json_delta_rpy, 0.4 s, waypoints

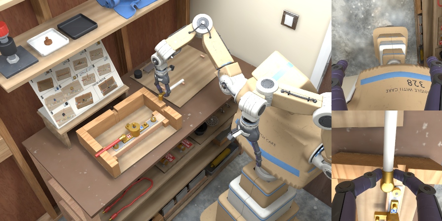R 210 -581 151, -1 0 -100, -16 99 0, 12, tips 0 -13 145, 0 15 146. L 280 44 396, 0 0 -100, 0 -100 0, 126, tips 0 75 146, 0 -74 147. Base. Camera 915 524 1446, -37 -57 -74, -81 58 -4

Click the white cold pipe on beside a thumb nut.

{"right": {"position": {"x": 115.6, "y": 69.6, "z": -9.9}, "rotation": {"roll": 1.0, "pitch": 1.0, "yaw": -1.5}, "grip": 0.00, "thumb": {"thumb_x": 0.0, "thumb_y": 29.0, "thumb_z": -17.0}, "index": {"index_x": 0.0, "index_y": -45.0, "index_z": -31.0}}, "left": {"position": {"x": 0.1, "y": 0.2, "z": 0.0}}}
